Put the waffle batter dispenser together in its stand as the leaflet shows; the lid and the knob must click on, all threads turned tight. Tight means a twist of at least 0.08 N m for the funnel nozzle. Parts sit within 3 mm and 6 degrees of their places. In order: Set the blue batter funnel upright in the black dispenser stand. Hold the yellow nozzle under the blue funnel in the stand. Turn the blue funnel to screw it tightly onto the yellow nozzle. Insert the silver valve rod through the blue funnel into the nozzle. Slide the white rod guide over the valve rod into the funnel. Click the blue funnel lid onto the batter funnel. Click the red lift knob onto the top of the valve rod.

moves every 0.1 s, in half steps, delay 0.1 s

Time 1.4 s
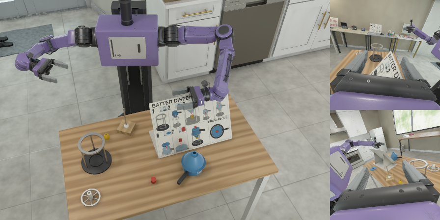C548 R366759546594507467466508406094e318783643 L505771511402507481481504598094e572740600

hold
R500494500 L500494500
R500480500e500482500 L500480500e500482500
R500462500e500464500 L500462500e500464500
R500444500e500446498 L500444500e500446500
R500436502e500440498 L500436500e500440502
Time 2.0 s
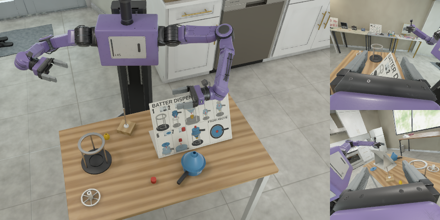C548 R366756546594507467466508406094e318782643 L505768511402507481481504598094e572738600

R500436500e500440498 L500436500e500440502
R500446500e500440502 L500446500e500440498
R500464500e501456504 L500464500e500456498
hold
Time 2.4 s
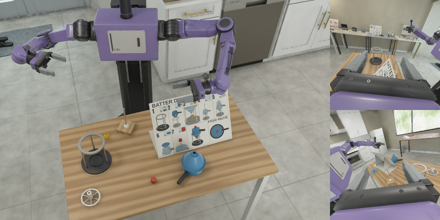C548 R366747546594507467466508406094e318772643 L505759511402507481481504598094e572729601

hold
L500498500
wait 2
L499500486504494497500
L498502468509486494500
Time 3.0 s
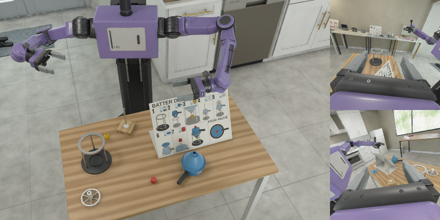C548 R366744546594507467466508406094e318769643 L505757511402507481481504598094e572726600

L500504447514474489500
L503508434520466486500
L510512427521460484500
L518516427525458483500
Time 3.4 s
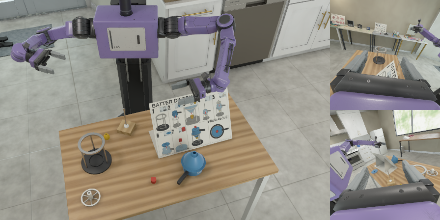C548 R366744546594507467466508406094e318769643 L505757505405513472471499596094e571723599

L527520431525456483500
L537522438527456482500
L546524444527456482500
L554526451527456482500
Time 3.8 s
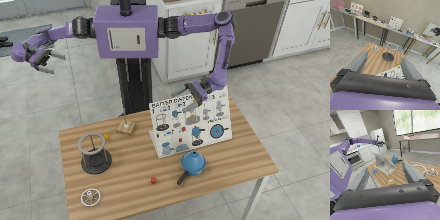C548 R366744546594507467466508406094e318769643 L508760494415526454451491586094e568717597

L563528457527456482500
L570528462529456482500
L577528469529456482500
L581526474529456482500
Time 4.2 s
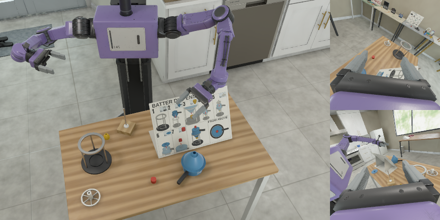C548 R366744546594507467466508406094e318769643 L517764487430541441431484571094e565709596

L586524481529458482500
L591522486529458482500
L598522493529458484500
L604520498531458484500
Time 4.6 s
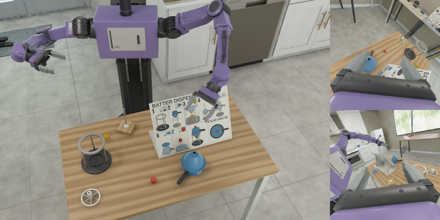C548 R366744546594507467466508406094e318769643 L529768483449556435416482551094e558700594

L609516503531458484500
L612512509531458482500
L614506512531458482500
R500500500 L615502516531460482500
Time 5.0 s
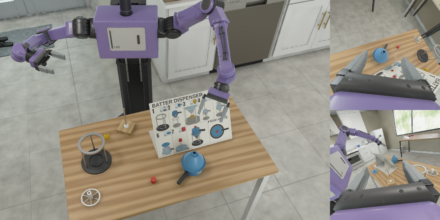C548 R366744546594507467466508406094e318769643 L546771483469570436405483527094e548692590

L614498521531462484500
L608496522529466484500
L589494519524470487500
L571494517518478488500
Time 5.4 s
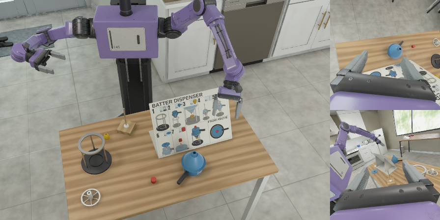C548 R366744546594507467466508406094e318769643 L564771486488582444401489505094e538688584

L543496510511486494500
hold
L509500502
hold
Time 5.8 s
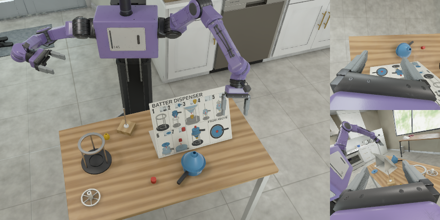C548 R366744546594507467466508406094e318769643 L573770488497587450400493494094e534688580

hold
hold
hold
B506500504
B517500511
